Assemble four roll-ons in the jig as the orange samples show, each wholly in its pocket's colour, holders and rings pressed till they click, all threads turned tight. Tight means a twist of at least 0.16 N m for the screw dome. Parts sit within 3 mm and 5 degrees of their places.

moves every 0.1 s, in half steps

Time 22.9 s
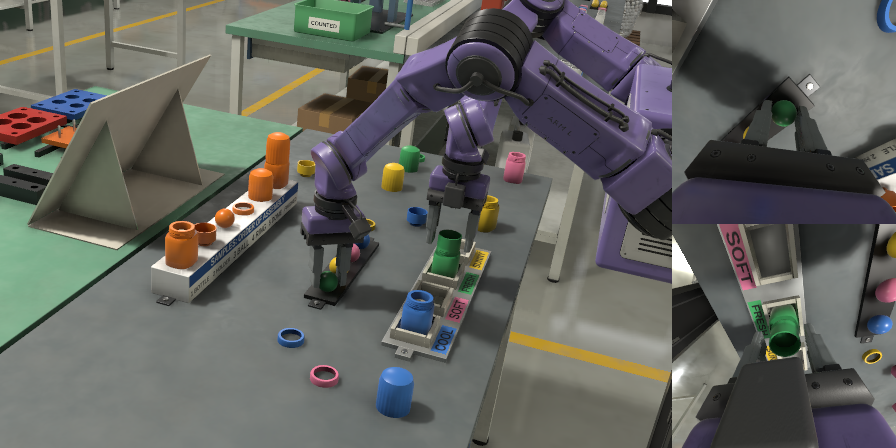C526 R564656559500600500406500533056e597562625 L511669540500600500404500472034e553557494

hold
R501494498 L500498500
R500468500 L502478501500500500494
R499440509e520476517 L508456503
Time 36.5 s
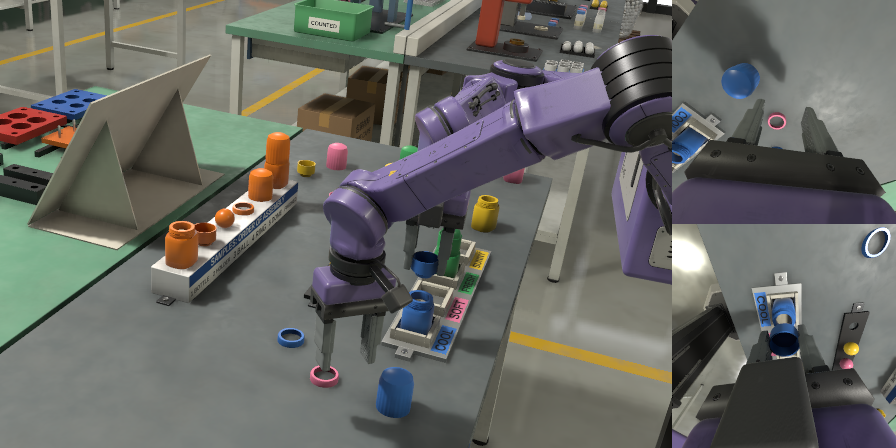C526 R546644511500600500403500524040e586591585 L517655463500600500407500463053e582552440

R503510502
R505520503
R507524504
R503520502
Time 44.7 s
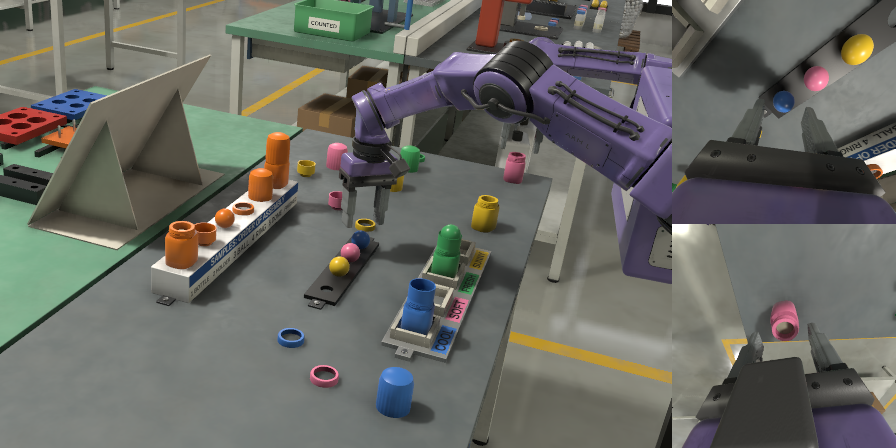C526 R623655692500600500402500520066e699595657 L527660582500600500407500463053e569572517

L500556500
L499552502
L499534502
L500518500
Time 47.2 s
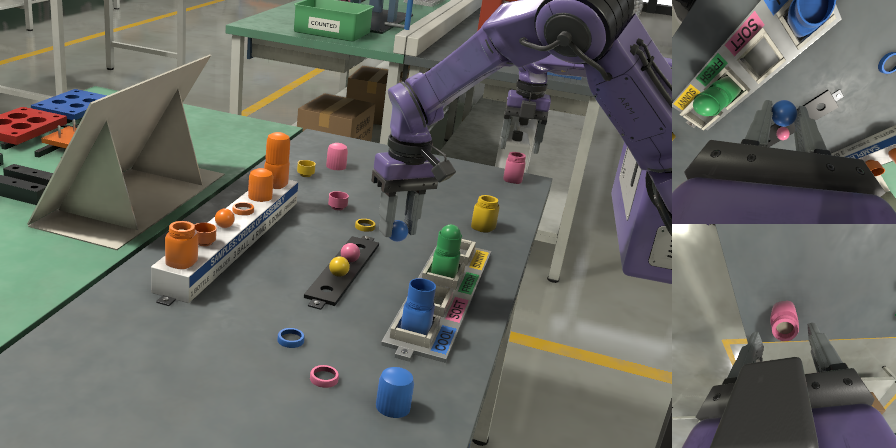C526 R623655692500600500402500520066e699595657 L539643539499600501407500463034e576541483

L537470372e548466388
L537474376
L534480384
L530494402
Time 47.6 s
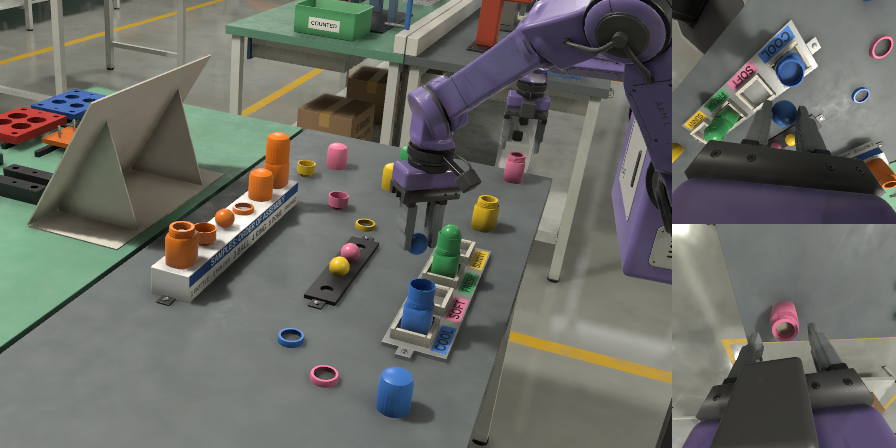C526 R623655692500600500402500520066e699595657 L544639520499600501407500463034e584536466

L524506425
L514516452
L506518475
L502514489
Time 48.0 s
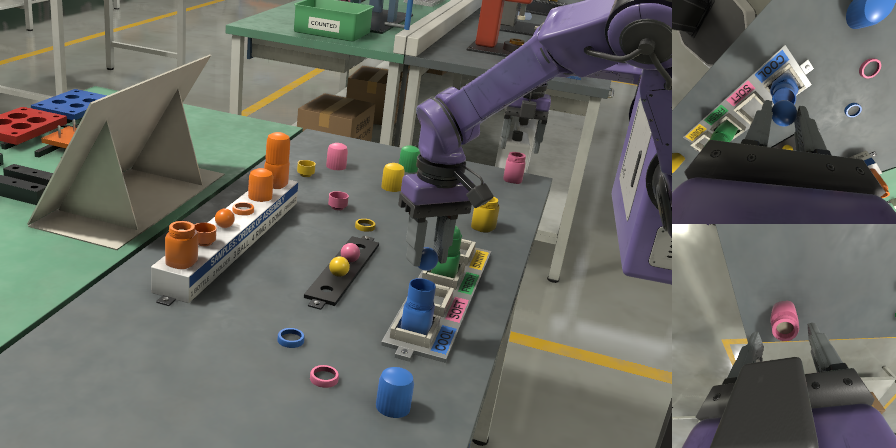C526 R623655692500600500402500520066e699595657 L547641512500600500407500463034e588535459

hold
hold
hold
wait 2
L500520500
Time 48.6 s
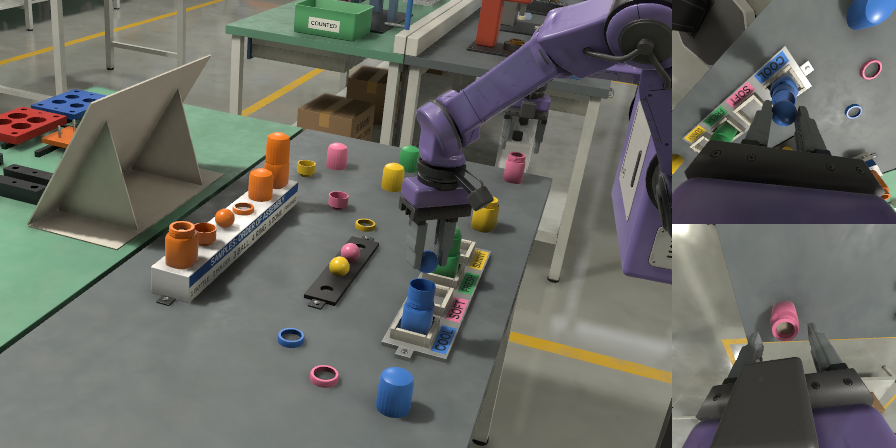C526 R623655692500600500402500520066e699595657 L547641512500600500407500463034e588535459

R500504500 L501540498
R500530500 L501550498
R499560497500502500500 L500548500
R499574497 L500534500
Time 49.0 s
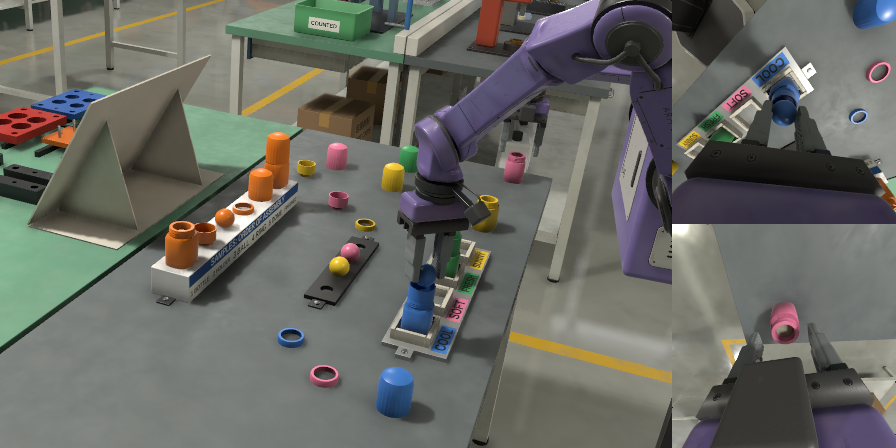C526 R623658692500600500402500520066e699595657 L547648511500600500407500463034e584537461

R499570497 L500522500
R500546500 Le492508497
hold
hold
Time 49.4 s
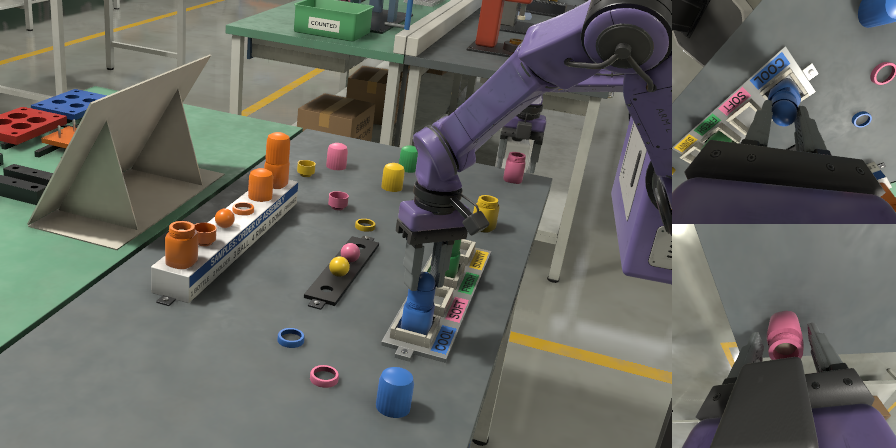C526 R623667692500600500402500521066e698596658 L547651511500600500407500463034e583538462

hold
hold
R500500500500500500470 L500500500500500500516
hold
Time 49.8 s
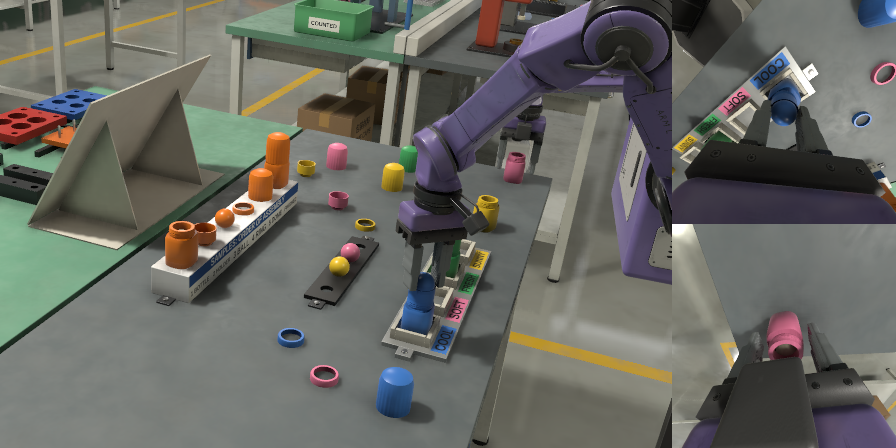C526 R623667692500600500402500521066e698596658 L547651511500600500407500463036e583538462

hold
hold
R499494497 L500494500
R498468492500500500493 L500470500
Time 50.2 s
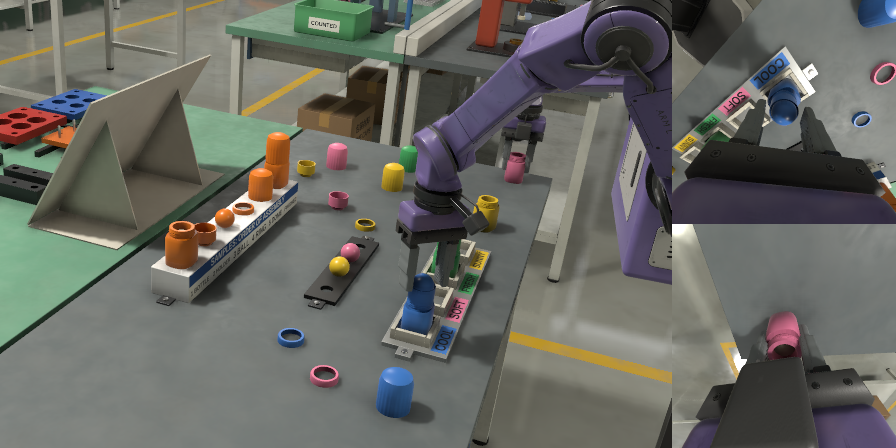C526 R623667692500600500402500521041e698596658 L547650511500600500407500463050e583538462

R491438480500500500504 L494442498
R479418451 L465430492
R465414418 L432436484500500500510
R453430389500502500500 L400472478
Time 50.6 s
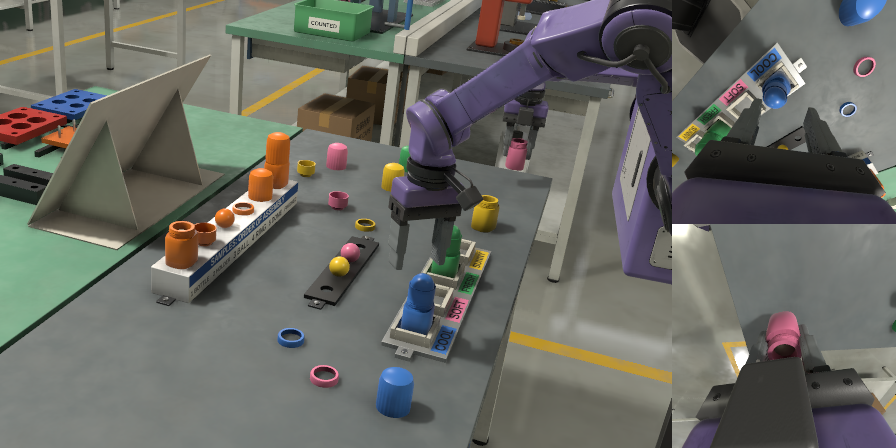C526 R619655684500600501402500521041e699595657 L541640510499600500407500463060e586537458

R445450372 L380508475
R441468362498504499500 L374538474e429558511
R439474358 L371550474
R439478358 L374558474
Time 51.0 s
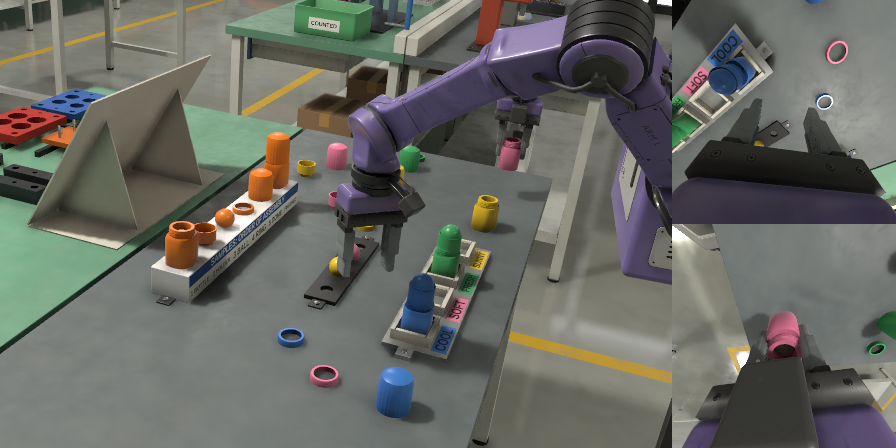C526 R610649663500600501403500523041e695594660 L521645507501600500407501463060e577544459

R437478357497504501500 L377562473
R437480357 L386568477
R437478357 L399570480
R437478357498504499500 L423570483
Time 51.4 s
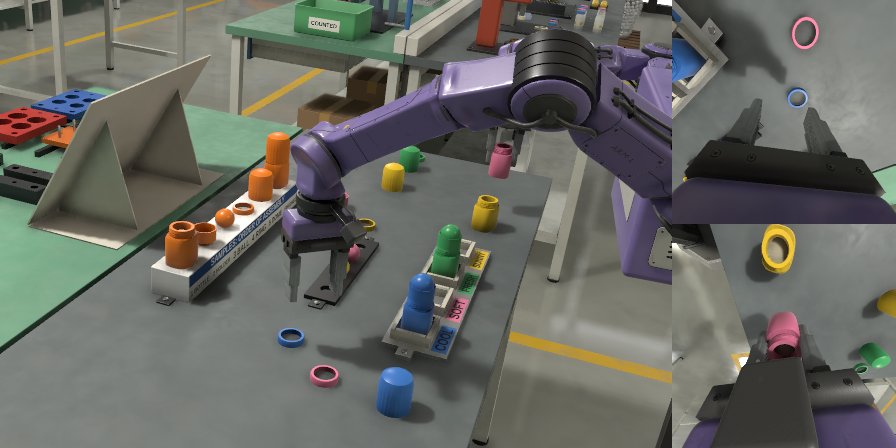C526 R600646641500600500403500524041e682593666 L503655503501600500407501463060e566557464

R437478357 L447566490
R439478358 L472552496
R442478358499504502500 L487538499
R445478357
